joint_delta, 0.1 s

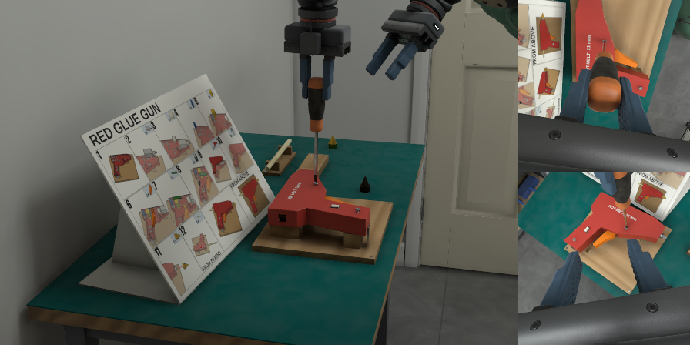R joints 130 44 -97 135 -94 58 -115, 562 0 289, 55 45 -70, 60 -80 -5, 50. L joints 135 30 -116 106 -54 80 138, 680 45 258, 2 0 -100, -96 28 -2, 29. Torso joints 446. Base. Camera 574 1326 594, 16 -92 -36, -99 -16 -3

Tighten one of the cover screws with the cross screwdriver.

R500500500499500500500500 L469512534503477517304488 B500500500
